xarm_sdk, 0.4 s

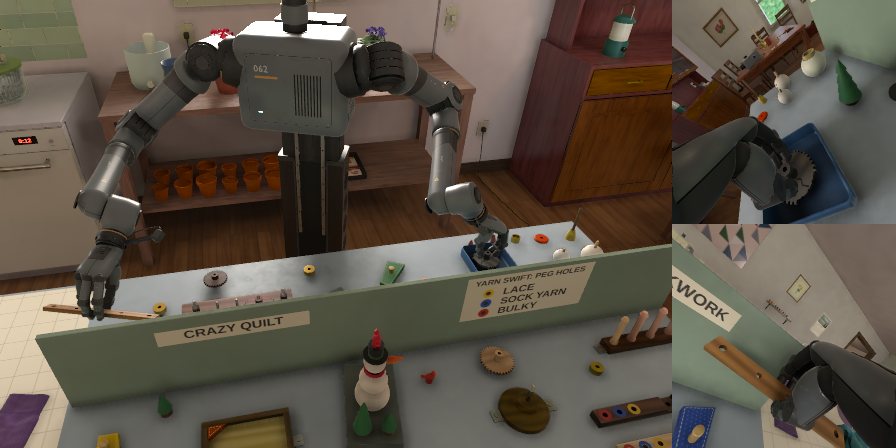R 639 -279 149, 51 3 -86, 86 8 51, 20, tips 16 29 123, 25 65 124, 6 65 125, -14 43 56. L 142 552 43, 0 -1 -100, 53 -85 0, 24, tips 16 -25 123, 25 -67 124, 6 -65 124, -13 -42 58. Base. Camera 1245 339 913, -79 -15 -60, -20 98 1
right.set_servo_cartesian([639.0, -279.3, 148.9, 149.6, 0.9, 94.5])
right.set_gripper_position(173)
right.move_thumb(16.2, 28.8, 123.3)
right.move_index(25.1, 64.9, 124.4)
right.move_middle(5.6, 64.8, 124.7)
right.move_ring(-13.6, 43.2, 56.1)
left.set_servo_cartesian([141.9, 552.0, 43.0, 179.7, 0.4, 32.0])
left.set_gripper_position(213)
left.move_thumb(16.1, -25.4, 123.0)
left.move_index(25.3, -66.6, 124.0)
left.move_middle(5.6, -65.3, 123.7)
left.move_ring(-13.4, -41.9, 58.3)
base.move(0.0, 0.0, 0.0)

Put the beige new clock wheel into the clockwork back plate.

right.set_servo_cartesian([638.8, -279.1, 148.8, 149.6, 0.9, 94.5])
right.set_gripper_position(42)
right.move_thumb(18.9, 50.8, 116.3)
right.move_index(24.3, 53.6, 120.9)
right.move_middle(5.6, 53.3, 119.9)
right.move_ring(-13.5, 43.3, 56.0)
left.set_servo_cartesian([153.7, 552.5, 96.9, 180.5, -1.7, 33.0])
left.set_gripper_position(268)
left.move_thumb(17.1, -23.2, 124.0)
left.move_index(25.9, -70.2, 124.1)
left.move_middle(5.6, -70.3, 124.7)
left.move_ring(-13.3, -40.1, 65.6)
base.move(-0.1, 0.0, 0.0)
